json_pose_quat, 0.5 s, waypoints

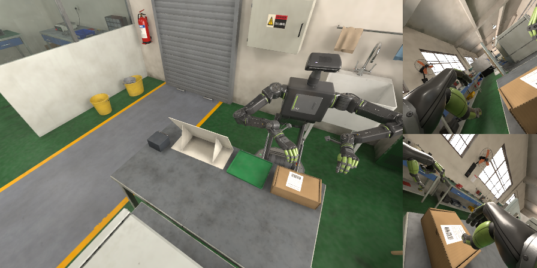R 555 -45 972, 41 38 -83, 61 56 56, 27, tips 15 26 124, 21 67 126, 4 67 125, -12 68 121, -27 70 109. L 546 201 970, 76 -9 -64, -64 6 -77, 67, tips 15 -6 125, 23 -88 125, 6 -88 125, -10 -40 66, -21 -39 59. Base. Camera 1361 -246 1825, -67 -29 -69, -37 93 -3
{"right": {"position": [0.555, -0.045, 0.972], "rotation": [0.116, 0.386, 0.875, 0.268], "gripper": 0.027, "thumb": [0.015, 0.026, 0.124], "index": [0.021, 0.067, 0.126], "middle": [0.004, 0.067, 0.125], "ring": [-0.012, 0.068, 0.121], "little": [-0.027, 0.070, 0.109]}, "left": {"position": [0.546, 0.201, 0.970], "rotation": [0.279, -0.608, 0.671, -0.319], "gripper": 0.067, "thumb": [0.015, -0.006, 0.125], "index": [0.023, -0.088, 0.125], "middle": [0.006, -0.088, 0.125], "ring": [-0.010, -0.040, 0.066], "little": [-0.021, -0.039, 0.059]}, "base": [0.000, 0.000, 0.000]}

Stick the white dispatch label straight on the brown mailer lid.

{"right": {"position": [0.512, -0.161, 0.991], "rotation": [0.168, 0.543, 0.782, 0.256], "thumb": [0.015, 0.025, 0.124], "middle": [0.004, 0.068, 0.125], "little": [-0.027, 0.069, 0.109]}, "left": {"position": [0.546, 0.202, 0.969], "middle": [0.006, -0.087, 0.126], "ring": [-0.010, -0.041, 0.065], "little": [-0.021, -0.039, 0.060]}}
